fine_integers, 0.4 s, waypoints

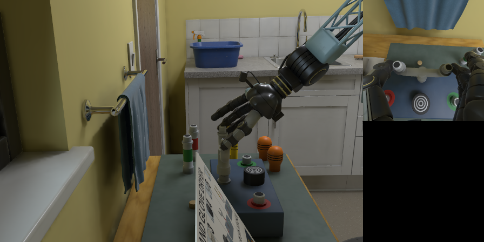R 754 50 231, 72 -23 -66, -31 -95 0, 122, tips 0 -75 176, 30 95 176, 0 70 179, -30 95 176. Camera 1135 987 577, -25 -92 -29, -96 27 -3
75353,4954,23085,27131,-4283,12387,12213,0,-7548,17601,3034,9524,17608,0,6995,17856,-3034,9495,17622

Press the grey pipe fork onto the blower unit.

75303,4957,22145,27132,-4282,12400,10711,0,-3978,17668,3034,9535,17599,0,1626,17279,-3034,9542,17620
